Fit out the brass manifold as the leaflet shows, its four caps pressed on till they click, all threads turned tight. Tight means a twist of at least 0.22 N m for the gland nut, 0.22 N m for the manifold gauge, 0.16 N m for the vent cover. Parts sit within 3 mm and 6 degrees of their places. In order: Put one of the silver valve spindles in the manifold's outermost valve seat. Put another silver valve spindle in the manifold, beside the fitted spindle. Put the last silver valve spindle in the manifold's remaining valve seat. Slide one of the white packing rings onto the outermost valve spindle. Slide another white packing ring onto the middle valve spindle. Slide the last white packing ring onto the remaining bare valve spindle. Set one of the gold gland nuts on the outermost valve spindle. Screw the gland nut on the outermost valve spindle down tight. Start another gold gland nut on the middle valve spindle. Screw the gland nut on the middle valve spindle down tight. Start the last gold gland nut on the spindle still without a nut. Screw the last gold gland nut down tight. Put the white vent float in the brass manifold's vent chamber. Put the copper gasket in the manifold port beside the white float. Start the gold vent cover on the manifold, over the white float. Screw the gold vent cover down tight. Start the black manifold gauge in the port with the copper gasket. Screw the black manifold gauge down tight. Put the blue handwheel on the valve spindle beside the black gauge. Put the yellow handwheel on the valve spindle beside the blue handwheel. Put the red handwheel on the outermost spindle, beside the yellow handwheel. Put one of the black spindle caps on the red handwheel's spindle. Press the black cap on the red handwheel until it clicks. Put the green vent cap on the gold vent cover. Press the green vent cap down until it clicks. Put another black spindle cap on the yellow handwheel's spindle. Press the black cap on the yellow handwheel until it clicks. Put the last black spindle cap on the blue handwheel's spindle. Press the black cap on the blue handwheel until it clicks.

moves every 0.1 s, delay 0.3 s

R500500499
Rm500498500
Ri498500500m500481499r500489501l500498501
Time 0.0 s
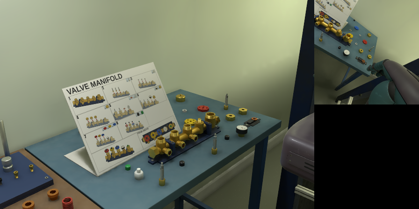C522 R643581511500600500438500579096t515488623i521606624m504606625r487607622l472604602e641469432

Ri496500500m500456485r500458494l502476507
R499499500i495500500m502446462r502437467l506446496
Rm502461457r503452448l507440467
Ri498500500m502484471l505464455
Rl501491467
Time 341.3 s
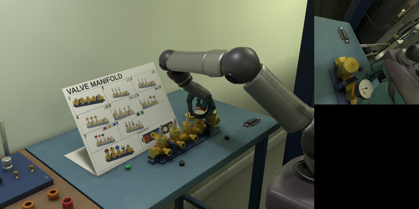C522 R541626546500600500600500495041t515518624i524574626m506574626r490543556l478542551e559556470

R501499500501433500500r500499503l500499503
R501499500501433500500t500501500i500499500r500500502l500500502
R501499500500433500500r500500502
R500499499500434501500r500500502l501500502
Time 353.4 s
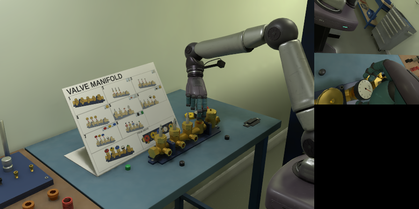C522 R540626546499600500515500401052t515513624i524580625m506581625r490540566l479539560e595548517

hold
Rt500502500i500498500m500497500
Rt500505500i500495500m500495500
Rt500505500i500495500m500495500
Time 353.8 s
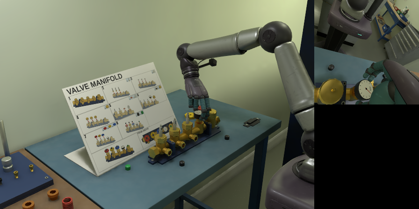C522 R541626546500600499528499404052t515513624i524580625m506581625r490540566l478539560e594549518

Rt500505500i500495500m500495500
Rt500504500i500495500m500495500
Rt500499500i500495500m500495500
Ri500495500m500499500
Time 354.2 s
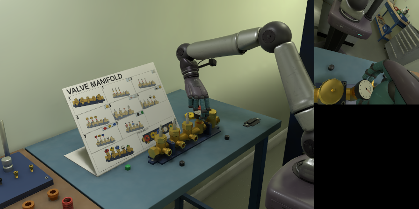C522 R541626546500600500528500404042t515518625i524574625m506575625r490540566l478539560e594549518

Rt500507499i499498500m500497499l500500499
Rt501517497i499495499m500494498r500500497l500500497
Rt501521496i499493498m500492497l501500497
Ri499492498m500491497r500500497
R501499499501504500500t502520496i499490498m500490497r500500497l501501498
R501499499501509500500t502521495l501501498
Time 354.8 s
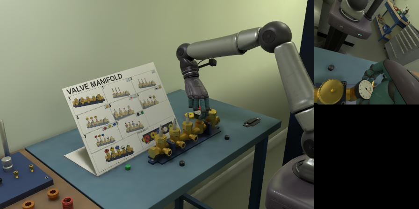C522 R541626546500600500528500404037t515519624i524571626m506572625r490540564l478539558e594549518

R501500499500519500500m500489497r500500497l500500498
R501500499500528501500t502522495r500501497l500500498
R501500499500541501500t502523495i498490498l500500498
R501500499500552501500r500501497l500501498e520481479
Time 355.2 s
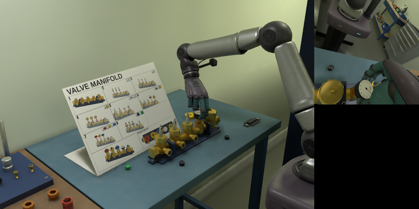C522 R541626546501600500522500402036t515520624i524571625m506571625r490540561l479540555e595548517

R500500500500560500500l500501498
R500500500500564500500
R500500500500565500500t503523494r500501499l500501499
R501500500500565501500
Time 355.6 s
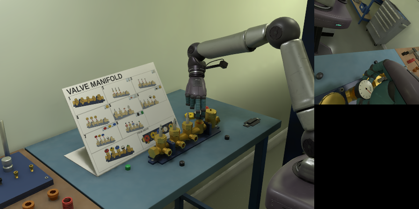C522 R541626546500600500472500404036t515520624i524571625m506571625r490541557l478541552e601542511

R501500500501564501500
R501500500501564501500r499502499
R501500500501561500500
R501500500501557500500
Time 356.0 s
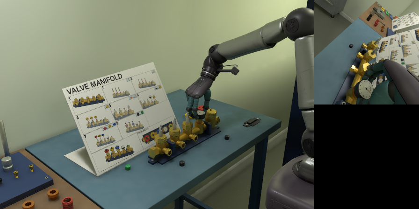C522 R540626546501600499412500452036t515520624i524571626m506571625r490542556l478542551e609534496

R501500500501551500500
R501500500501542500500
R501500500501535500500e503498479
R501500500500531500500
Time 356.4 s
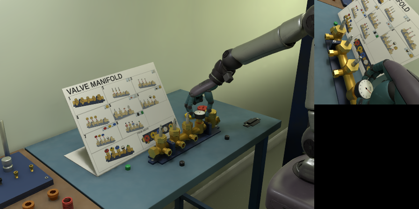C522 R540626546501600500403501523036t516520624i524571626m506571625r489543556l478542551e615531481

R501500499500530500500
R501500500500529500500
R501500500500529500500t501522495i499489497e495500491
R501500500500530500500
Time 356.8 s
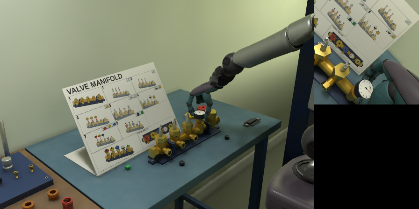C522 R540626546500600500421500562036t516520624i524571626m506572625r489543556l478542551e616530475

R501500500500531500500
R501500500500536499500e481501492
R502500500500543499500
R502500500501550499500
